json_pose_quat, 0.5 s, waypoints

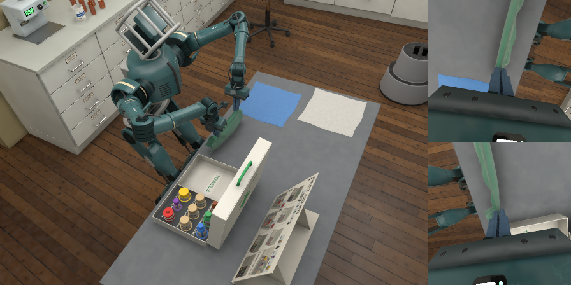R 411 -97 133, 1 19 -98, 100 -3 0, 2. L 416 95 132, 0 -18 -98, -100 2 -1, 2. Base. Camera 1033 -1070 1343, -37 56 -74, 88 48 -8
{"right": {"position": [0.411, -0.097, 0.133], "rotation": [0.066, -0.714, -0.693, -0.070], "gripper": 0.002}, "left": {"position": [0.416, 0.095, 0.132], "rotation": [0.063, 0.696, -0.712, 0.067], "gripper": 0.002}, "base": [0.000, 0.000, 0.000]}

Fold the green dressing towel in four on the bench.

{"right": {"position": [0.388, -0.097, 0.179], "rotation": [0.065, -0.714, -0.693, -0.067], "gripper": 0.001}, "left": {"position": [0.393, 0.095, 0.177], "rotation": [0.060, 0.696, -0.712, 0.063]}}
